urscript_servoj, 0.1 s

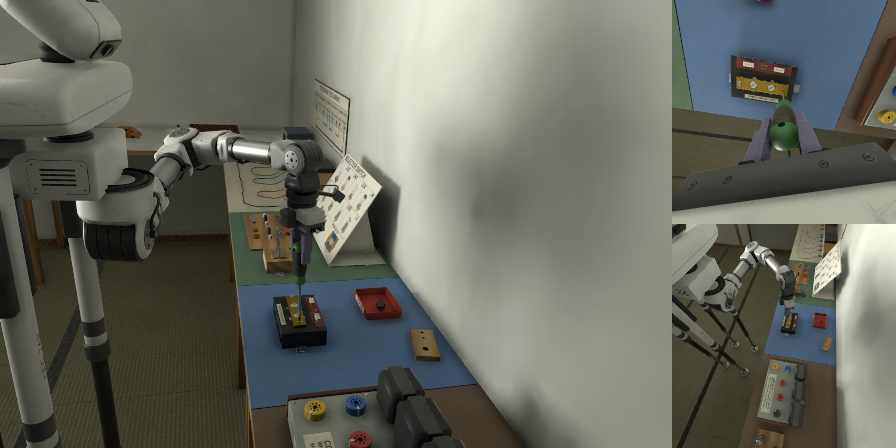R joints -83 101 74 128 72 95 -75, 588 105 228, 2 0 -100, 47 -88 1, 31. Torso joints 665. Base. Camera 491 -907 709, 16 92 -37, 99 -14 7
servoj([-1.4464, 1.7569, 1.2842, 2.2261, 1.2572, 1.6638, -1.3125])
rq_move(183)
set_torso([0.665])
set_base([0.000, 0.000, 0.0000])

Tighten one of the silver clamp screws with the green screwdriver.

servoj([-1.4383, 1.7054, 1.2709, 2.2257, 1.2782, 1.7069, -0.8138])
rq_move(205)
set_base([0.000, 0.000, 0.0001])
